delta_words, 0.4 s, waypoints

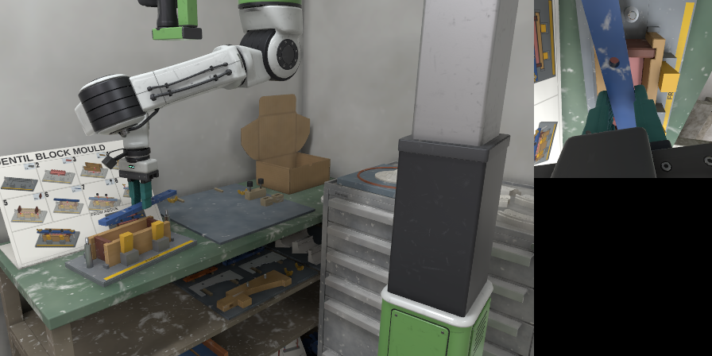R -343 379 1111, 0 100 0, 91 0 -42, 25. Base. Camera 515, 0 27 96, 100 0 0

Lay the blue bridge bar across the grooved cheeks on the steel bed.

R left 22 down 19 near 41 cw 12 close 25 B500500500
